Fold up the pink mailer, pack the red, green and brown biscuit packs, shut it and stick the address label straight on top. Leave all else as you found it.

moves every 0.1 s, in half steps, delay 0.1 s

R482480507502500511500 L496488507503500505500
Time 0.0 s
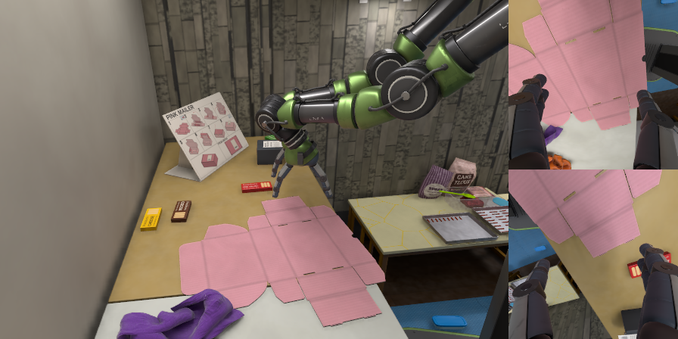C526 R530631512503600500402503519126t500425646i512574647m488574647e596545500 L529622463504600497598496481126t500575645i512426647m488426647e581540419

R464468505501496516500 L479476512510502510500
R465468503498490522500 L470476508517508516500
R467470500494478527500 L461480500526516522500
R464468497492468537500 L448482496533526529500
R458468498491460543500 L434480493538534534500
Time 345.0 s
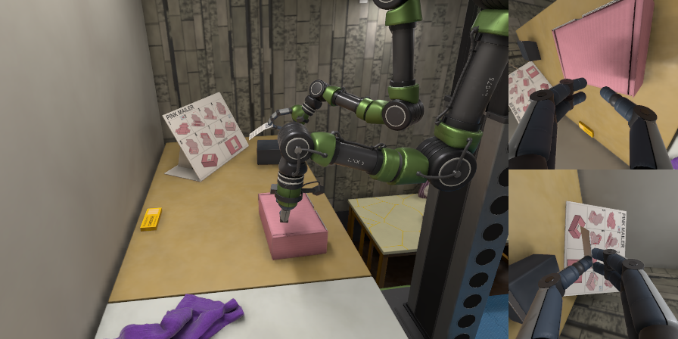C526 R511612590404527499473404500000t500492645i512505647m488505646e624586528 L514623449494576564491564423019t500519646i512482647m488482646e609586430

R449496361
R462500356500494500500
R473502352498494502500
R483504352498494502500
R493506352498494502500
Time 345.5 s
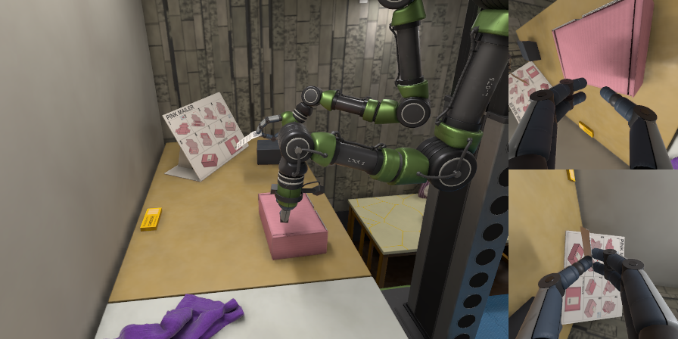C526 R501611562404527496473404500000t500492645i512505647m488505646e634585531 L514623449494576564491564423019t500519646i512482647m488482646e609586430

R504506350500494500500
R516508350500494500500
R530510351500494500500
R544510354498494502500
R557512359498494502500
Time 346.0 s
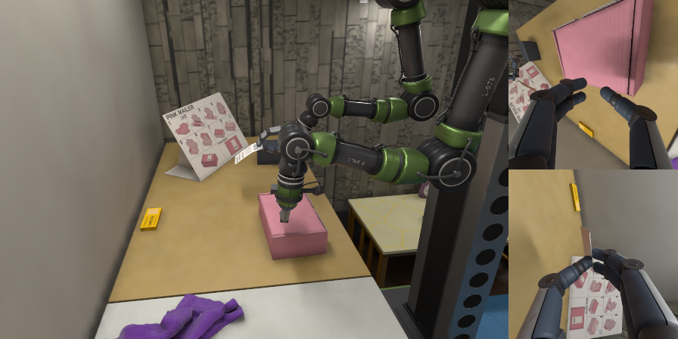C526 R502612531404527494473404499000t500492645i512505647m488505646e641583542 L514623449494576564491564423019t500519646i512482647m488482646e609586430

R569512363500492502500i500492497m500493497
R576514366
R582514370500492500500
R584518370502494500500
R584522370502494500500
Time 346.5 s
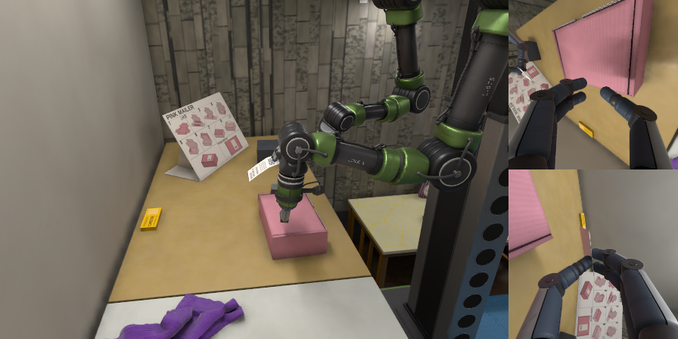C526 R513614507404526490474403498000t500492645i512505647m488505646e641582558 L514623449494576564491564423019t500519646i512482647m488482646e609586430

R580530367502494500500
R575538372500494500500
R561542390500494500500
R546542413
R527530446
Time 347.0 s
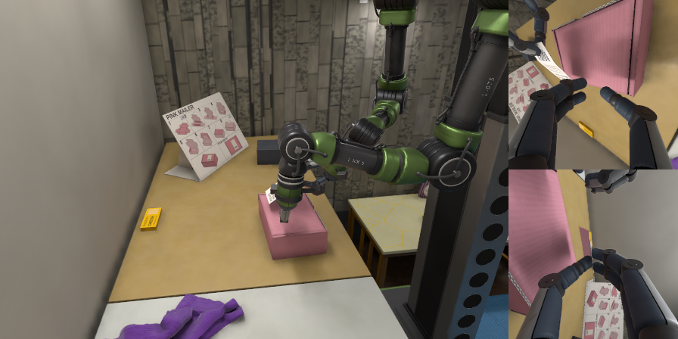C526 R529621480404526487475403496000t500492645i512505647m488505646e626584562 L514623449494576564491564423019t500519646i512482647m488482646e609586430

R516518473498498498500
hold
R507504497
hold
hold
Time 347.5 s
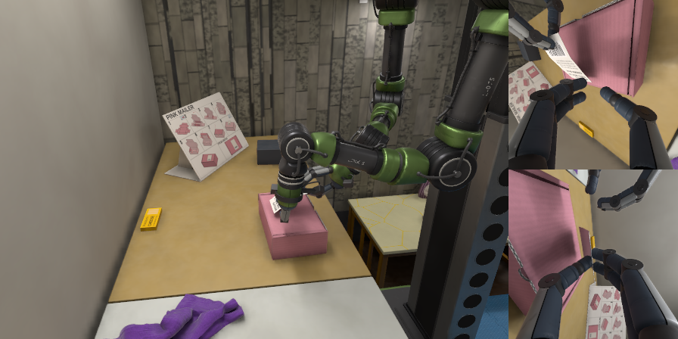C526 R531623475405526486474404496000t500492645i512505647m488505646e623585560 L514623449494576564491564423019t500519646i512482647m488482646e609586430

hold
hold
R505502497
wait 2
R504512501 L501508523
R503522505 L499516543
R502530509500498500500 L496522560
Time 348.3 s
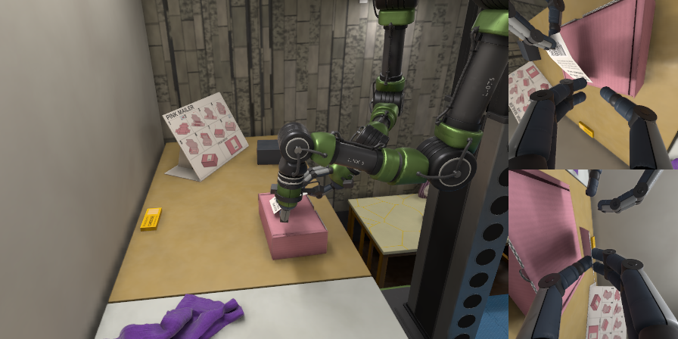C526 R531624475405526486474404496000t500492645i512505647m488505646e623585559 L514624451494576564491564423019t500519646i512482647m488482646e609586430

R502532511 L495522566
R507532507 L494522568
R509532506 L496522569500498500500
R514532503 L495524566
R514532501 L495524564
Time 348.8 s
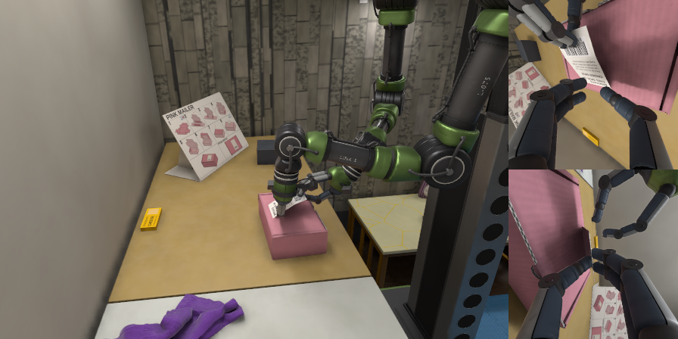C526 R531630476405526485474404496000t500492645i512505647m488505646e623585560 L512628464493576564492564423019t500519646i512482647m488482646e608586433

R512524500 L497522555
L497522544
L499522535
L498524528
L500528520
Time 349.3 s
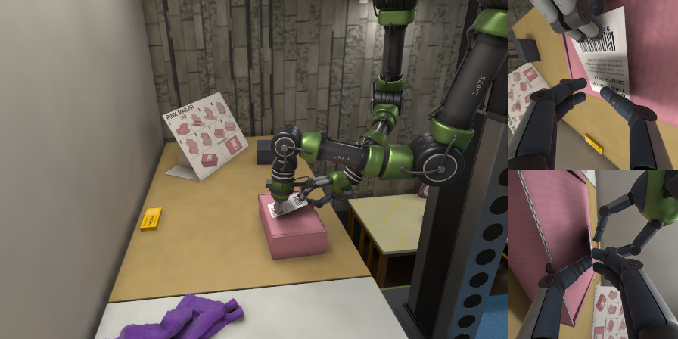C526 R532633477405526485474404496000t500492645i512505647m488505646e623585560 L511632474493576564492564423019t500519646i512482647m488482646e606585435

L502530513
L503524505
hold
Ri500492496 L504508501
Lt500503501
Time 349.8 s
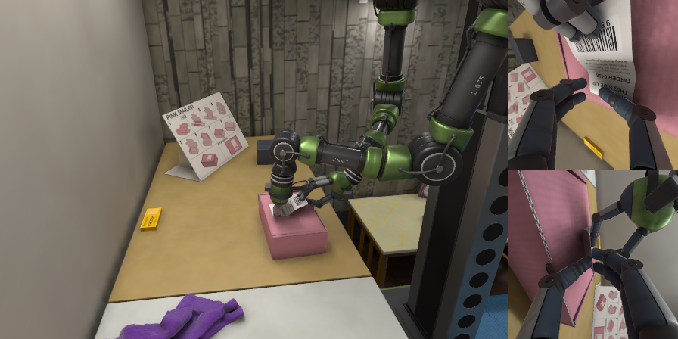C526 R532633477405526485474404496000t500492645i512505647m488505646e623585560 L511636476493576564492564423016t500516645i512482647m488482646e605585436

Lt500504501
Lt500505501
Rt500503499i500496498m500497499 Lt500506501
Rt500499500i500500501m500499500 Lt500506502
Rt500498500i500502500m500502500 Lt500507502
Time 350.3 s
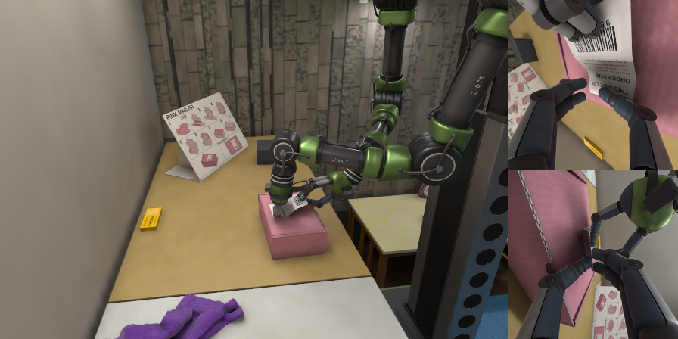C526 R532633477405526485474404496000t500492645i512505647m488505646e623585560 L511636476493576564492564423016t500516644i512482647m488482646e605585436

Rt500497500i500503500m500503500
Rt500496500i500504500m500504500 Lt500508503
Rt500493500i500509500m500509500
Rt500492500 Lt500509503
Rt500493500
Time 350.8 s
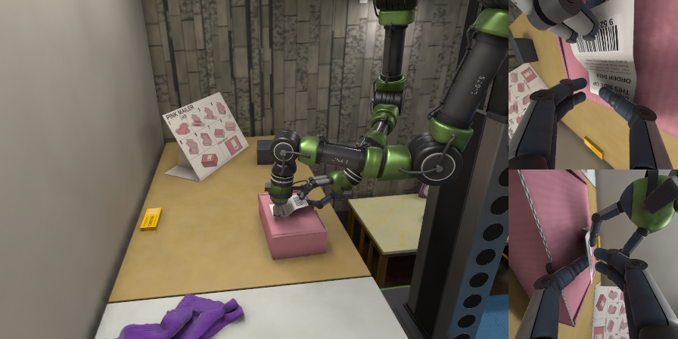C526 R532633477405526485474404496005t500487645i512509647m488509647e623585560 L511636476493576564492564423017t500517645i512482647m488482646e605585436

Rt500493501
Rt500494501 Lt500509503
Lt500510503
Rt500495501
hold
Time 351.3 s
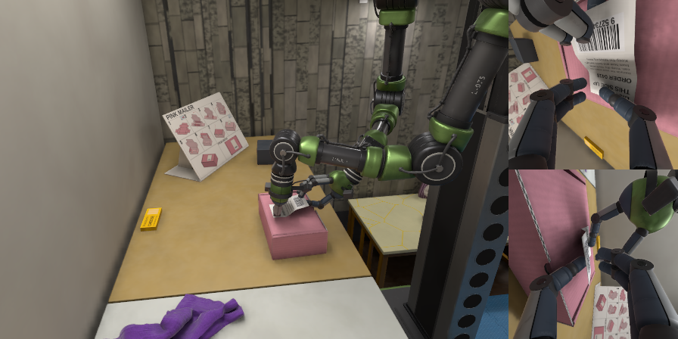C526 R532633477405527485474404496016t500482645i512515647m488515647e623585560 L511636476493576564492564423018t500517645i512482647m488482646e605585436

Lt500511503
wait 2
R514502501t500495502 Lt500512503
R524498503 L504510501
R534498503
R538498504t500499500 Lt500513503
R542500504t500503499
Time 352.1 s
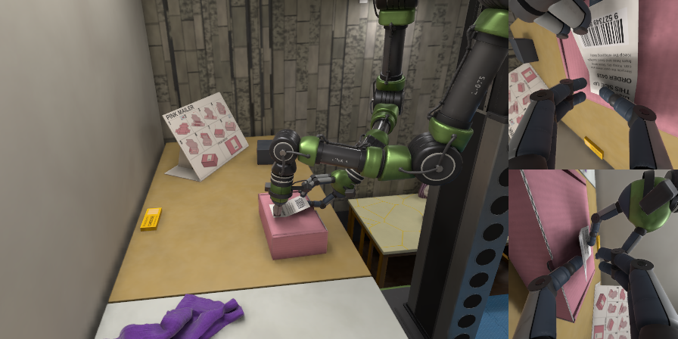C526 R534632477405527485474404496022t500476648i512515647m488515647e623585562 L511636476493576564492564423017t500517645i512482647m488482646e605585436

R544498505t500505498 Lt500514503
R542498504t500507499
R536502503 Lt500514503
R526502503 Lt500514503
hold
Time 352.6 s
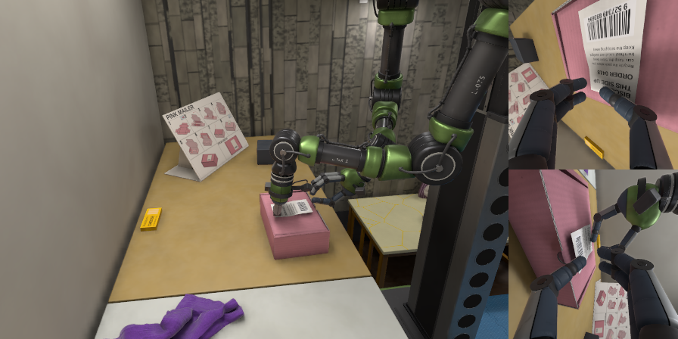C526 R541632478405526485474404496016t500482646i512515647m488515647e622583566 L511636476493576564492564423018t500518645i512482647m488482646e605585436

R509502498 Lt500515503
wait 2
Lt500515503
Lt500516503
R504502503t500497500i500504500m500504500 L504508499
R502494519501500494500t500488500i500512500m500512500 L504500501
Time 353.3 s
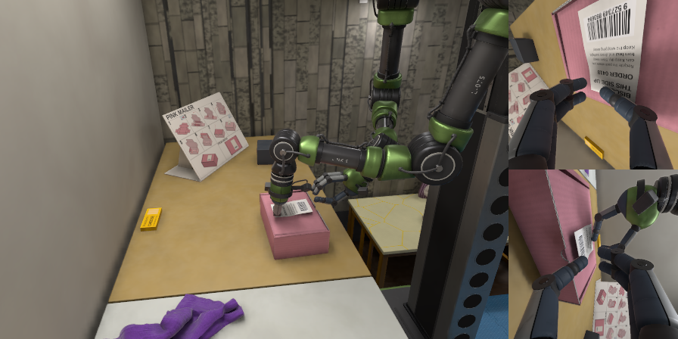C526 R543632478405526485474404496014t500484646i512515647m488515647e622583567 L511636476493576564492564423018t500518645i512482647m488482646e605585436

R499486543502500488500t500480500i500520500m500520500 L508488502
R496476569504500478500t500475500i500525500m500525500 L527478506
R494470589505500475500t500473500i500528500m500527500 L551476508t500512503
R491466602506500471500t500480499m500521499 L569490512t500506501
R487464605506500471500m500513499 L573506511t500499500
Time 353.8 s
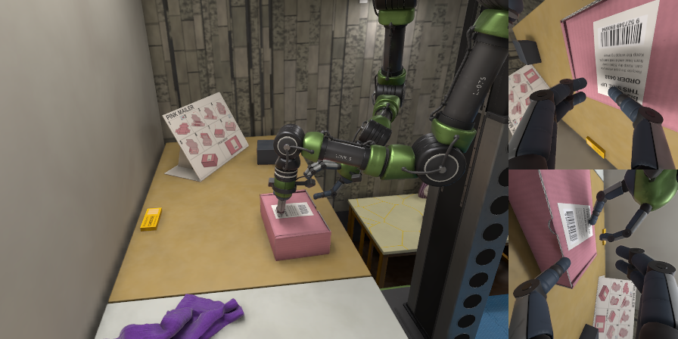C526 R541628490409538485463407494074t500453647i512545648m488544647e629581572 L515633477493576564492564423033t500532648i512482647m488482646e608586435

R473464603504500472500i500505499 L556524507t500489498
R456466595503500474500m500502500 L532532504t500488497
R439468588504500478500 L512528500t500490498
R426470583504502480500 Lt500494499
R421472580504502482500 L502500500
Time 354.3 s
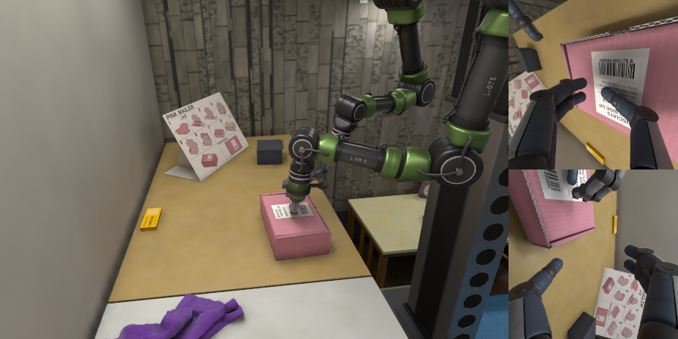C526 R533621510418555486446416491090t500446645i512553647m488553646e647578564 L523636478493576564492564423019t500519645i512482647m488482646e616587434

R421472578504502482500 L506484501
R433478570503500484500 L525472505
R450482557502500488500 L547470508t500501500
R470490537 L563486511t500501500
L567506512
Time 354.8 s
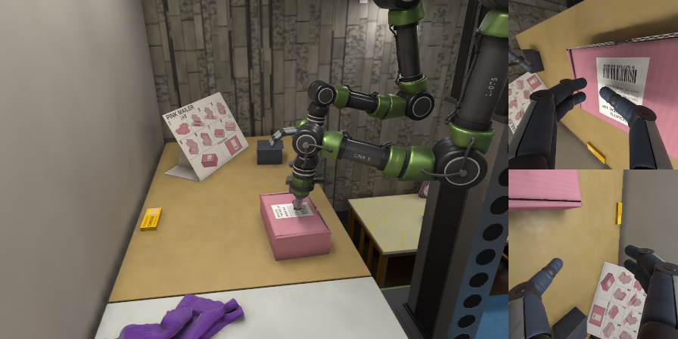C526 R519616524424564487437423490090t500446645i512553647m488553646e639584546 L527632479493576564492564423018t500518646i512482647m488482646e619587433

L551526508
L530534504
L512530502
L504518501
L502494500
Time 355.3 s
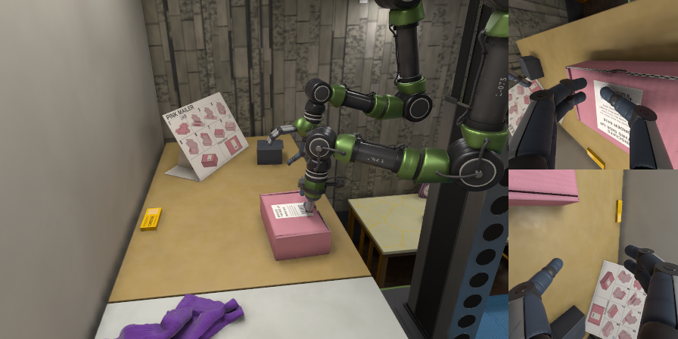C526 R517615525424564488436423490090t500446645i512553647m488553646e637584544 L534636480493576564492564423018t500518645i512482647m488482646e626587431

L503474496
L505450485
L509432467
L510430441
L509436416
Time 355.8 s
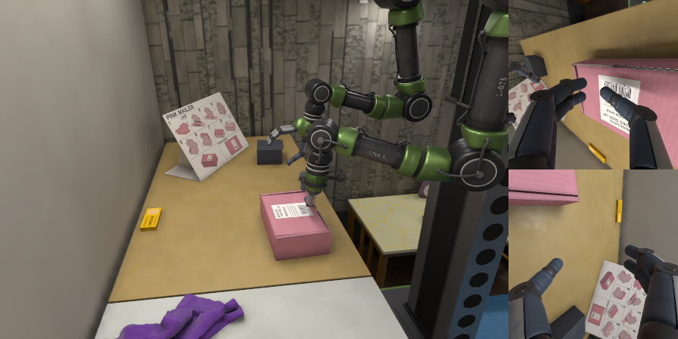C526 R517615525424564488436423490090t500446645i512553647m488553646e637584544 L534628477493576564492564423019t500519645i512482647m488482646e626587431

L507450395
L505462385
L506470379
L506472379
L507474377
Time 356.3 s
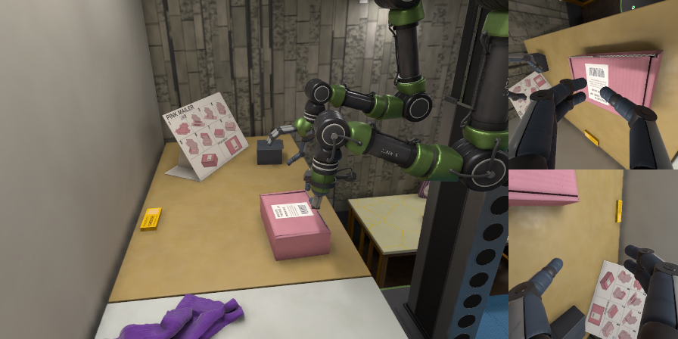C526 R517616525424564488436423490090t500446645i512553647m488553646e637584544 L535619455493576565492564424019t500519645i512482647m488482646e628587431

L506474381
L505478397
L504484419
L502490449
hold
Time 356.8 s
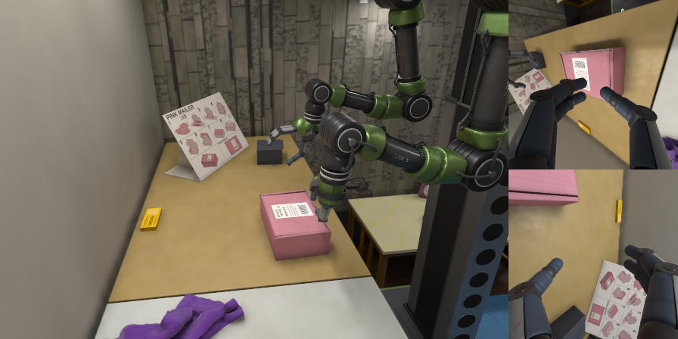C526 R517615525424564488436423490090t500446645i512553647m488553646e637584544 L535614434493576564492564424019t500519645i512482647m488482646e626587431

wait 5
R502504500
hold
hold
hold
L505498495t500504500i500496500m500496500
L504496489t500513500i500487500m500487500
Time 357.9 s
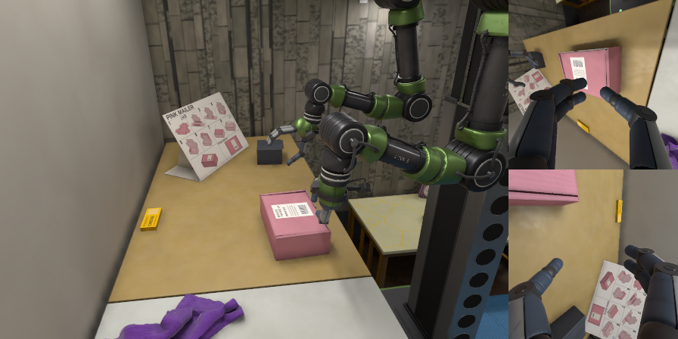C526 R517616525424564488436423490090t500446645i512553647m488553646e637584544 L535613432493576564492564423019t500519645i512482647m488482646e625587431

L506490481t500520500i500480500m500479500
L507486475t500525500i500474500m500474500
L508482471500500502500t500520500i500480500m500480500
L508482471499500504500
L509484475
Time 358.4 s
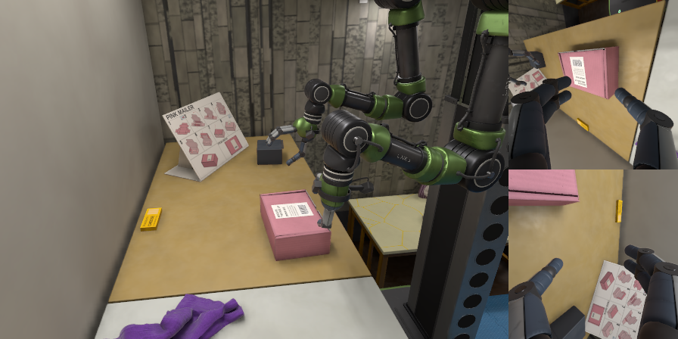C526 R517616525424564488436423490090t500446645i512553647m488553646e637584544 L536611429493576564492564423070t500544646i512457647m488457647e623587430

R504502501 L508488481499500504500
hold
L503498495
hold
hold
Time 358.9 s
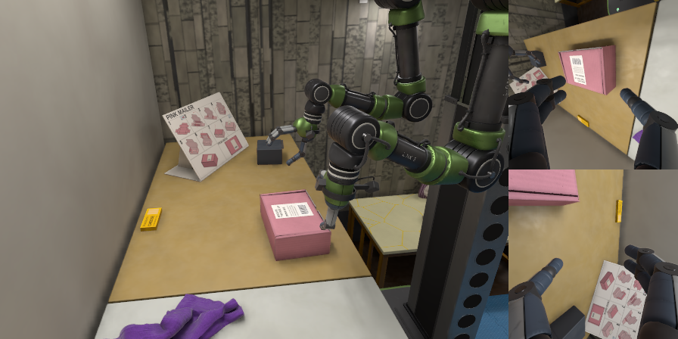C526 R517616525424564488436423490090t500446645i512553647m488553646e637584544 L536608425491576564491563423079t500549646i512452647m488452647e623587430

hold
hold
hold
hold
hold
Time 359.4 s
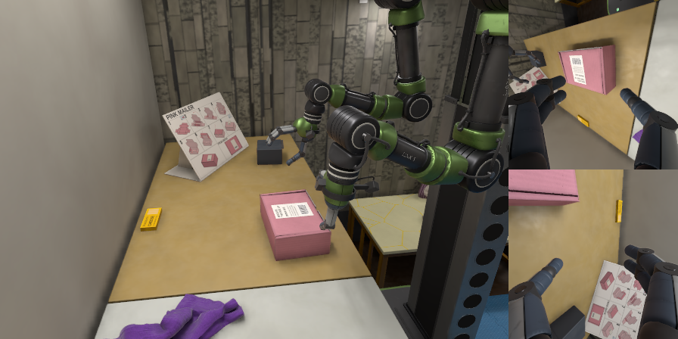C526 R517616525424564488436423490090t500446645i512553647m488553646e637584544 L536608425491576564491563423080t500549646i512452647m488452647e623587430

hold
hold
hold
hold
hold
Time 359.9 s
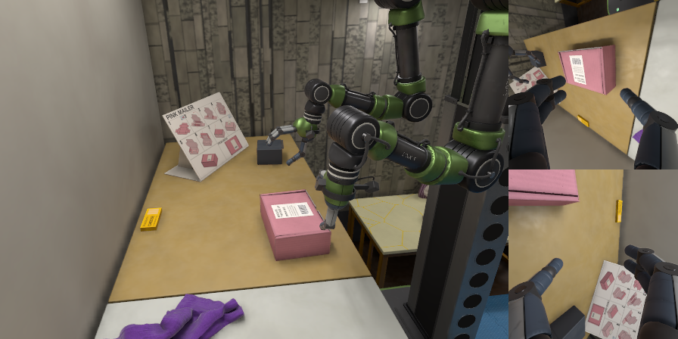C526 R517616525424564488436423490090t500446645i512553647m488553646e637584544 L536608425491577564491563423080t500549646i512452647m488452647e623587430

done
